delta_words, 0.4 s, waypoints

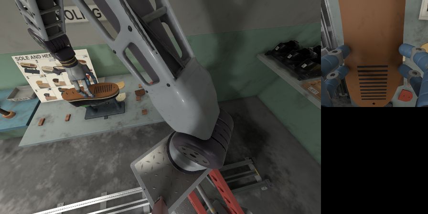R -379 425 406, 1 100 0, -21 0 98, 74, tips 18 -45 147, 18 45 147, -18 47 147, -18 -52 147. Base. Camera 644, 0 83 56, 100 0 0

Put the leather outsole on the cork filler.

R right 1 down 10 open 17t500489500i500511500m500509500r500497500 B500500500
